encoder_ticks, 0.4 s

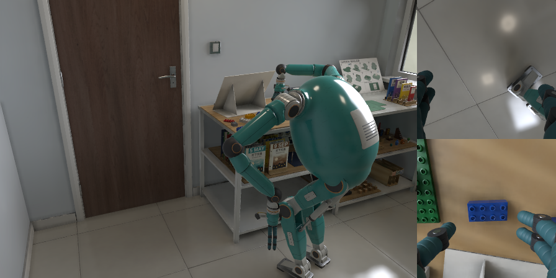R joints 97 83 -61 105 95 -92 -47, 507 -306 853, -1 -1 -100, -5 100 -1, 77, tips 0 -48 146, 12 46 147, -12 46 146. L joints 40 70 -123 108 -30 -45 -92, -8 395 435, 0 -1 -100, 67 -75 1, 126, tips 0 75 145, 12 -74 147, -12 -74 147. Torso joints 359. Base. Camera -774 1496 1480, 69 -62 -38, -67 -74 0
3147,2993,1357,3244,3130,1007,1515,77,0,-48,146,12,46,147,-12,46,146,2501,2842,650,3278,1701,1531,998,126,0,75,145,12,-74,147,-12,-74,147,359,0,0,2048

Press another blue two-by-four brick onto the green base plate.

3110,2991,1349,3265,3103,1047,1532,77,0,-48,145,12,47,147,-12,46,146,2501,2841,650,3278,1701,1531,998,126,0,75,145,12,-74,147,-12,-74,147,359,0,0,2048
